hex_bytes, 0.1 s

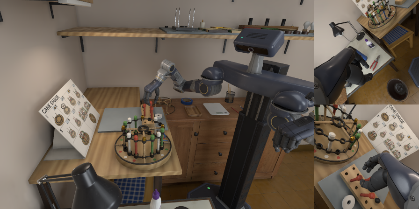R -18 481 1005, 0 100 0, -85 -1 -52, 28, tips 15 25 124, 24 68 126, 7 68 125, -10 40 66, -22 39 59. L 447 407 504, 0 100 1, 100 0 -6, 7, tips 15 -31 125, 15 -62 125, 6 -44 74, -10 -41 66, -21 -39 59. Base. Camera 639, 1 44 90, 100 -3 0

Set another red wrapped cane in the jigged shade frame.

7FE802807800800800B48800800800800800800800800800800800800800800800800800800800800800EE1800800800800800800800800800800800800800800800800800800
